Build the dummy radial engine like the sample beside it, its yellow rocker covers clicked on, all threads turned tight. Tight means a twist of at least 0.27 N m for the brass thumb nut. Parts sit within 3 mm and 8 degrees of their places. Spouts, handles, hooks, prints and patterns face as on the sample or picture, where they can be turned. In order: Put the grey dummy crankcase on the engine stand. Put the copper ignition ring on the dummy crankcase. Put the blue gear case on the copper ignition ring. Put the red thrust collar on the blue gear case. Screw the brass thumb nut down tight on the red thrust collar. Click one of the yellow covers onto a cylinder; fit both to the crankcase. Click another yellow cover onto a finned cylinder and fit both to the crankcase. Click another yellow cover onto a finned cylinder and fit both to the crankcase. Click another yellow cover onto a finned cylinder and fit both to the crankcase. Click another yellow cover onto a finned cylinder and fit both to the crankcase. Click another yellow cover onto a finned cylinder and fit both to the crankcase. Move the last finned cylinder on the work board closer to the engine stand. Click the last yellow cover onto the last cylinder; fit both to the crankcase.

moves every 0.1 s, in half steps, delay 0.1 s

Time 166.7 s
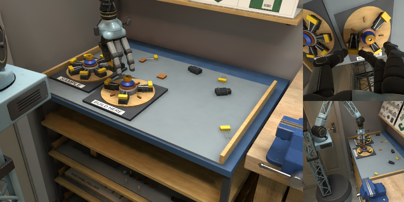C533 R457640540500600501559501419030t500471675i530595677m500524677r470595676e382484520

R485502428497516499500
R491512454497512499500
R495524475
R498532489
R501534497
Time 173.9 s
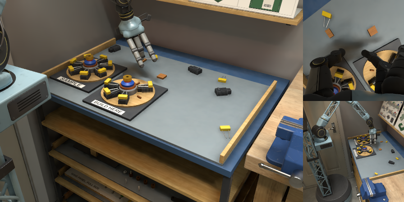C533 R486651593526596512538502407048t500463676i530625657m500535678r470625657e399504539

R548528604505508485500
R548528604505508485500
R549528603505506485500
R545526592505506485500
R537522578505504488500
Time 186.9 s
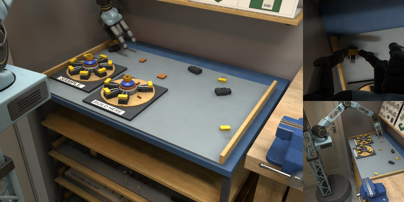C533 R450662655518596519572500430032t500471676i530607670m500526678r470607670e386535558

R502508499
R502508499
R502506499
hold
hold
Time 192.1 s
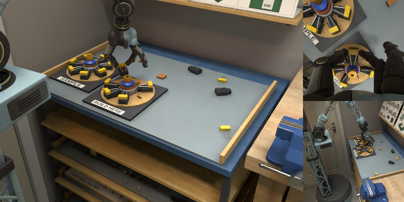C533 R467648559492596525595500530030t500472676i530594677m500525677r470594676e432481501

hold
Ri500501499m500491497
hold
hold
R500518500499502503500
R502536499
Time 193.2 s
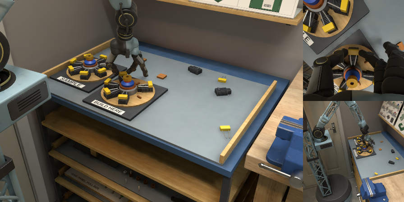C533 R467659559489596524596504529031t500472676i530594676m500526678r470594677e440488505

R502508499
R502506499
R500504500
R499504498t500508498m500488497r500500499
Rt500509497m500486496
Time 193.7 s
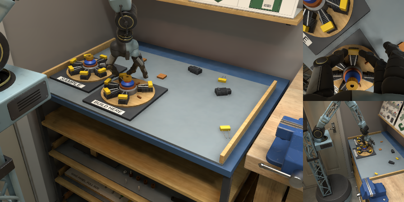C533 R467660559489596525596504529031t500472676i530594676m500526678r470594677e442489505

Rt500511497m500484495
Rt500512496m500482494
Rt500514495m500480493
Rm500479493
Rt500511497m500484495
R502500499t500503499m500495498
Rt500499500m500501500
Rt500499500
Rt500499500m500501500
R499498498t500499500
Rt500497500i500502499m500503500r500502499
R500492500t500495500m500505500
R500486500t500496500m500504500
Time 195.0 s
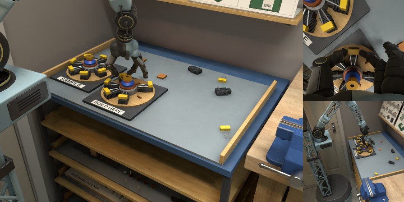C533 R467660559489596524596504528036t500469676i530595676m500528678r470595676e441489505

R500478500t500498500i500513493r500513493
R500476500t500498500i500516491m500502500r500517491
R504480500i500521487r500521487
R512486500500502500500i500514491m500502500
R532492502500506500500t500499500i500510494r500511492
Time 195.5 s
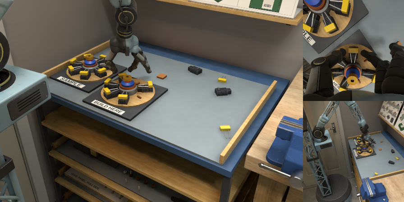C533 R468655559489596525596504528044t500465676i530613665m500533678r470614665e438486503

R553496503499510498500i500507495r500507495
R578500507499514498500i500506495r500506496
R595500507497516499500r500503497
R606500507497518499500i500505496
R611500507499520498500r500501499
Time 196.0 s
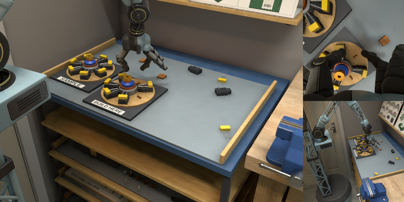C533 R486654560492597524598504518046t500465676i530621660m500534678r470623659e442490507

R611502507498520497500r500503497e524536525
R611502507498520497500i500501499r500503497e523538528
R610504509498520497500r500505496
R612506508498520497500r500503497
R611508507499520498500
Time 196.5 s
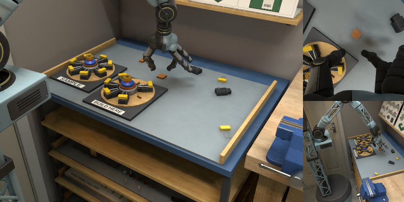C533 R514655562497597523600503500046t500465676i530625657m500534678r470621660e450501513

R609510508499520498500r500504496
R611510507498520497500r500503497
R612510508498520497500r500503497
R612510508498520497500r500503497
R609510508499520498500r500503497
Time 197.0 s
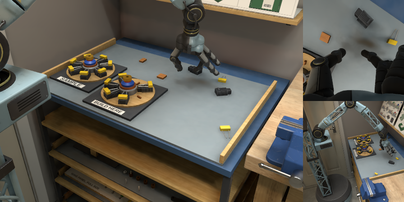C533 R543657563502598521598502482046t500465676i530625657m500534678r470619662e460516518

R609510508499518498500r500503497
R608510506499518498500r500506494
R597510508498518497500
R582508505498516497500
R554504505501510497500
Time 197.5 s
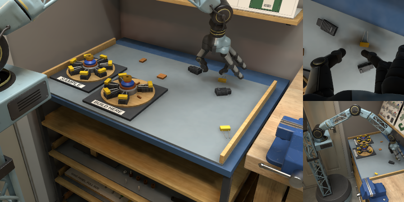C533 R570660565505598518594501467046t500465676i530625657m500534678r470618662e472536520

R532502502
R514500501502502499500
R504500500
Re495504508
hold
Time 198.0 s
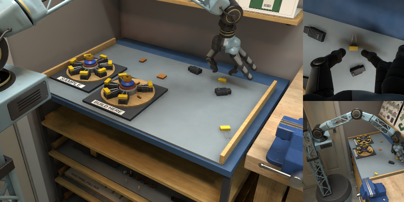C533 R576660565506598518593501463046t500465676i530625657m500534678r470619662e474540519

hold
hold
hold
R501514502
R499530503
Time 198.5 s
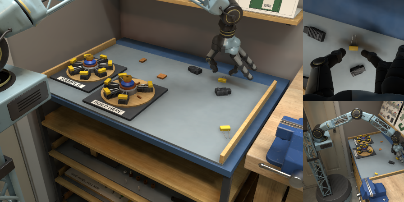C533 R576660565507598518593500464046t500465676i530625657m500534678r470619662e474540520

R499540503500502500500
R499536503
R499528503
R501518502
R500510500
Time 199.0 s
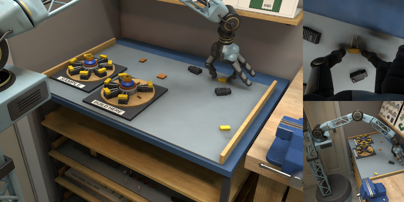C533 R576669566507598518593500463046t500465676i530625657m500534678r470619662e475546521

hold
R498502501
hold
hold
hold
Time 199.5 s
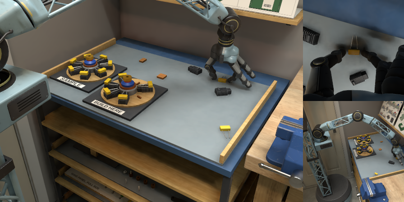C533 R576670566507598518593500463046t500465676i530625657m500534678r470619662e475546521

hold
Rt500501500m500499500
Rt500505500m500496500
hold
Rt500505500m500496500
Rt500505500m500496500
Rt500505500m500496500
Rm500496500
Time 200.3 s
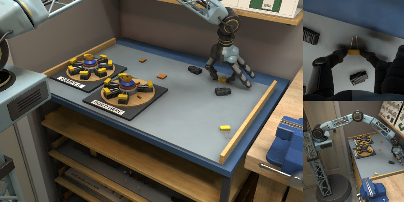C533 R576670566507598518593500463035t500471676i530625657m500529678r470619662e475546521

Rt500501500m500499500
Rt500503499i500497502m500495499r500505496
Rt500505498i500493506m500490497r500501499
R500498500t500507498i500493506m500488497r500496503
R500492500i500492506r500492506
R500484500t500508498i500492506m500489497r500493505
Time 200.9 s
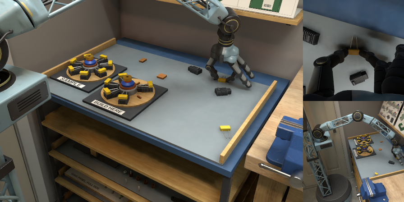C533 R576670566507598518593500463031t500472676i530619662m500526678r470615665e475546521

R499470498500502500500i500492506r500496502
R499456494500506500500i500492505r500499500
R496442486499516498500i500492505
R492438475498528501500i500492505r500504498
R488444463498542501500i500492505
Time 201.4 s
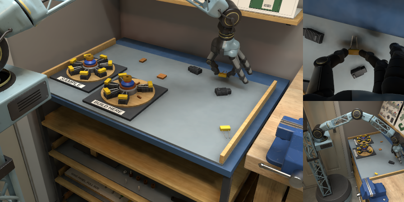C533 R576660564509598517590500456031t500473676i530607670m500526678r470603673e471536521

R483458452500554500500i500492504
R481474444500562500500
R480486442498566501500i500496502r500499500
R481496444498568501500i500496502
R481502444497566499500r500497501e459494533
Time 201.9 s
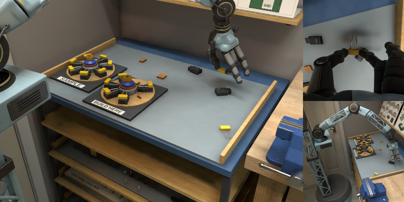C533 R571652551516598511556501417031t500473676i530597675m500526678r470607671e461526524

R482502450497558499500r500495503e465500532
R487500459498546501500i500499500r500494503e473504525
R493500472498532501500r500494503
R494502482498520501500
R496500493r500496502
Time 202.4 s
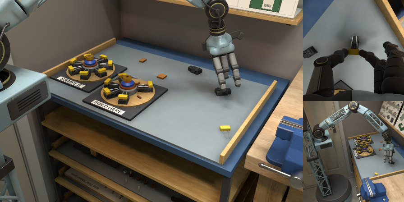C533 R568652540519598504517500401031t500473676i530594676m500526678r470599674e455526530

hold
R500500500499500498500
R500500500
hold
hold
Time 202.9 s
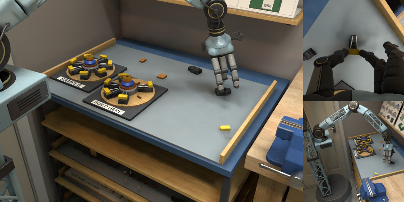C533 R568652539519598503514500401031t500473676i530594676m500526678r470596676e454526530

hold
R498512501
R498524501
R498536501500498500500
R498538501
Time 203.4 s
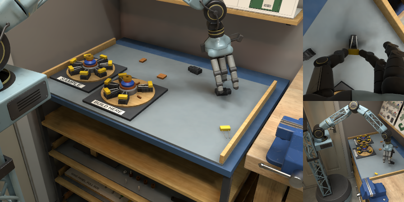C533 R568655540519598503515500401031t500473676i530594676m500526678r470596676e455528531

R498536501500498500500
R497532499
R499522498
R502512499
R500506500
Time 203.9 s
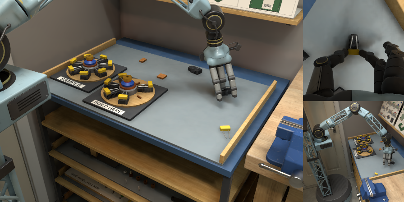C533 R567663540519598503516500401031t500473676i530594676m500526678r470596676e457532531

R500506500
R500506500
R500504500
hold
hold
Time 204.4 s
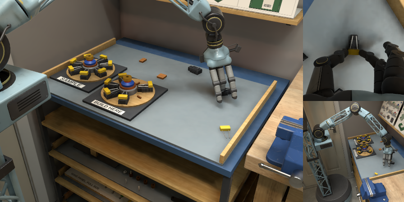C533 R567664540519598503516500401031t500473676i530594676m500526678r470596676e458532531

R500502500
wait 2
Rt500515495i500505498m500478492r500503498
R500504500t500524490m500465484
Rt500529488i500503499m500458480r500501499
R500506500t500529488i500499500m500459480r500499501
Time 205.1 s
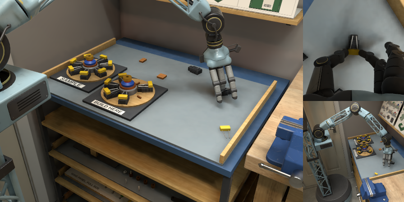C533 R567664540519598503516500401028t500474675i530599675m500525677r470598674e458532531

R500510500i500497501r500497501
R500514500r500497501
R500520500i500498501
R500524500
R500526500
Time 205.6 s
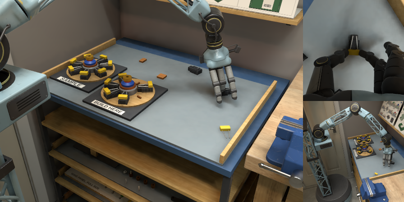C533 R567665540520598503516500401028t500474675i530595676m500526677r470595676e458533531

R499526498
R499526498
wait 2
R500518500t500523491m500463484r500499501
R499508498t500520493m500467487
R499486498t500518494m500470489
R499462498499498503500t500517494m500473490
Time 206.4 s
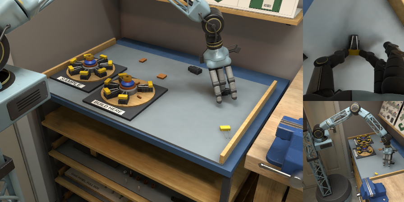C533 R567665540519598503516500401029t500474675i530595676m500526677r470594676e458532531

R488438495500490500500t500516495m500475491
R474426492500478500500t500516495m500476492
R451436487500462500500t500515495m500477492e468418470
R434452483500448500500m500478492
R417474477498434501500
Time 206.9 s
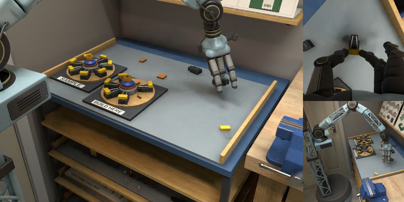C533 R560650538518598507535500406029t500473675i530595676m500526677r470594677e452514524

R410486474498428501500t500515495
R409496475499426503500
R409498475501426502500m500479493
R407500476501424502500
R407498476499424503500
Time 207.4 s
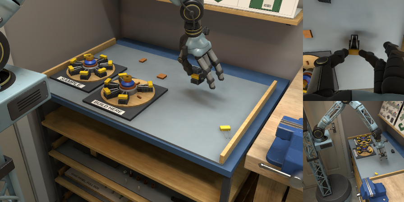C533 R537648532511598516584499446029t500473675i530595676m500526677r470594677e450495505

R407500476499424503500
R410500477499426503500
R409500475499426503500
R407500476499424503500e492472458
R407500476499424503500e490476464
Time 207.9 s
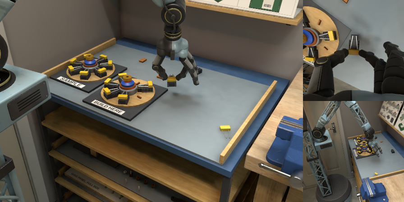C533 R513648526499598519600499510029t500473675i530595676m500526677r470594677e449485491

R411500476499426503500e491478468
R421500480499434503500t500514495e492482475
R433502484499446503500e493486483
R452502489499462503500e495492491
R473502493501476502500e497496495
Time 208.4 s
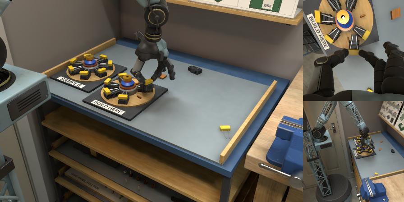C533 R492648521488598515578500563029t500473675i530595676m500526677r470594677e446480485

R488502495e499500498
Re501502502
R500502500
hold
hold
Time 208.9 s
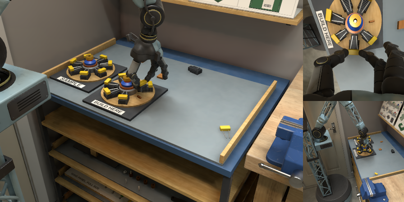C533 R490648521487598514573500568029t500473675i530595676m500526677r470594677e446481485

hold
hold
R499510498504500495500
R500522496507498491500
R499534494510498489500
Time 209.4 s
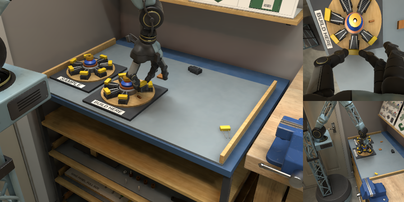C533 R490650520490598516573496568029t500473675i530595676m500526677r470594677e448481484

R500540496510500489500
R499536498
R497530499
R498520501
R498514501
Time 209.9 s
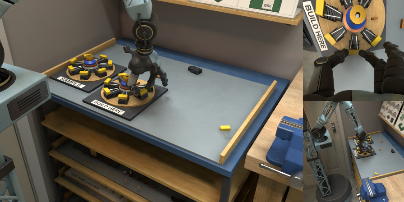C533 R490659520494598520572490568029t500473675i530595676m500526677r470594677e456485480

R498512501
R499514503
R498516504
hold
R495514503
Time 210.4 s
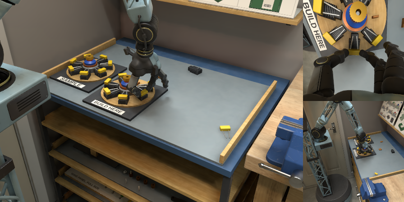C533 R490659519494598521573490568029t500475674i530595676m500528677r470594677e457485480

hold
hold
hold
R495512508
hold
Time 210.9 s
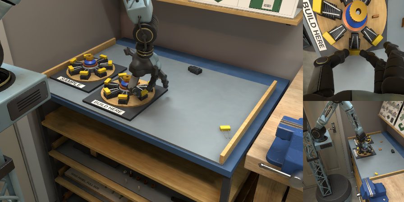C533 R490660519495598521573489568029t500475674i530595676m500528678r470594677e457486480

R492512507
hold
R490512503
hold
R493512500
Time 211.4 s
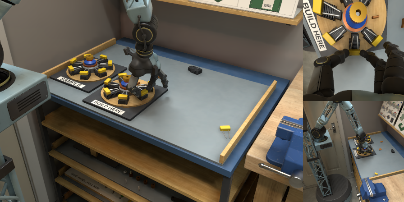C533 R490660520495598521573489568029t500476674i530595676m500528678r470594677e457485480

R496512500
hold
R498512504
R499510505
hold
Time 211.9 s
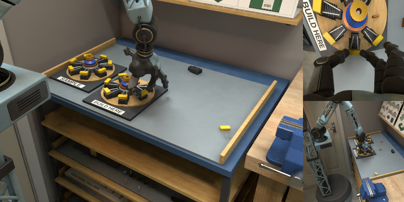C533 R490660519494598521573490568029t500476674i530595676m500528678r470594677e457486479

R495510508
R493510509
hold
R495510503
hold
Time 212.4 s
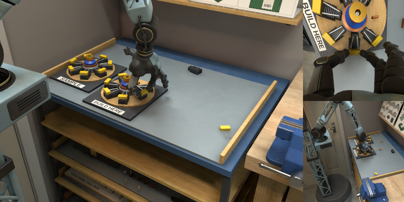C533 R490660520494598521573490568029t500476674i530595676m500528678r470594677e457486480

hold
hold
hold
R496502500
R497496499
R498494501496500498500
